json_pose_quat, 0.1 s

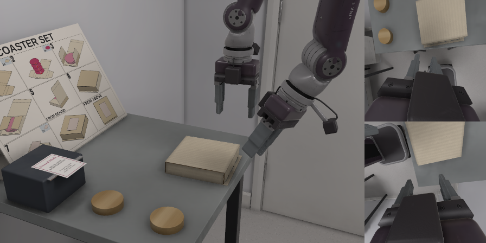R 464 -133 961, -2 2 -100, 100 -2 -2, 68. L 386 11 943, 48 13 -87, -30 -91 -30, 30. Base. Camera 263 752 1340, 33 -85 -42, -93 -36 0
{"right": {"position": [0.464, -0.133, 0.961], "rotation": [0.013, -0.715, -0.699, -0.001], "gripper": 0.068}, "left": {"position": [0.386, 0.011, 0.943], "rotation": [0.115, -0.948, 0.184, -0.233], "gripper": 0.030}, "base": [0.000, 0.000, 0.000]}

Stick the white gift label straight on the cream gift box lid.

{"right": {"position": [0.479, -0.129, 0.961], "rotation": [0.007, -0.712, -0.702, -0.001]}, "left": {"position": [0.439, 0.050, 0.944], "rotation": [0.185, -0.897, 0.276, -0.292]}}
